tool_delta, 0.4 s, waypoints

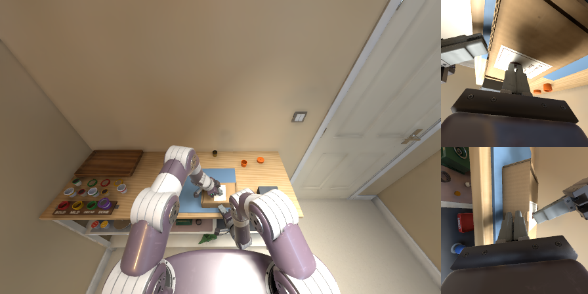R 3 857 389, -44 36 82, -17 -93 32, 7. L -1 817 465, 48 87 14, -27 0 96, 5. Base. Camera 908, 0 69 73, 100 0 0

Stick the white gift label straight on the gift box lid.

R500500500500500500502 L506477499500500500503 B500500500
